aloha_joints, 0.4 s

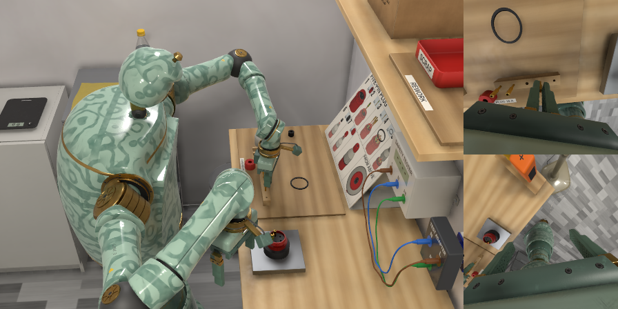R joints 135 77 -97 128 -117 137 -147, 334 -334 312, 0 0 -100, -50 -87 0, 110. L joints 99 48 -107 120 109 -91 86, 408 194 73, -1 0 -100, -24 -97 0, 7. Torso joints 305. Base. Camera 386 -1090 1216, -6 78 -63, 100 6 -2
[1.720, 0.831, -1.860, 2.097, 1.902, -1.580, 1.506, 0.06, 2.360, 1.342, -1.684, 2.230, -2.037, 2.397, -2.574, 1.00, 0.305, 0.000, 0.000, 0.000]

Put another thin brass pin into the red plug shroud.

[1.763, 0.835, -1.852, 2.112, 1.957, -1.609, 1.518, 0.00, 2.360, 1.342, -1.684, 2.230, -2.037, 2.397, -2.574, 1.00, 0.305, 0.000, 0.000, 0.000]
